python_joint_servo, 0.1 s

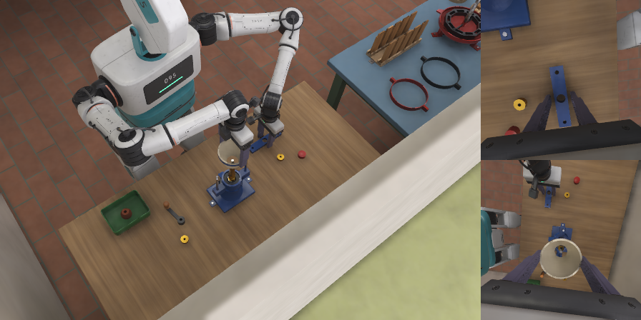R joints 112 10 -90 81 -69 97 -9, 442 4 304, 0 0 -100, 99 -14 0, 97. L joints 94 57 -121 117 -101 64 -35, 375 264 14, 0 0 -100, -99 12 0, 49. Torso joints 339. Base. Camera 942 -531 1546, -32 37 -87, 70 71 4
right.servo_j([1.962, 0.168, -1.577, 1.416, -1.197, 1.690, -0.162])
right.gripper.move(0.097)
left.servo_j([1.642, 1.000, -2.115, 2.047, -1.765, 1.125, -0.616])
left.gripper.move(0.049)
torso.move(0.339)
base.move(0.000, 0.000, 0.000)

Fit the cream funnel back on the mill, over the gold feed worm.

right.servo_j([1.881, 0.188, -1.626, 1.493, -1.265, 1.601, -0.129])
right.gripper.move(0.087)
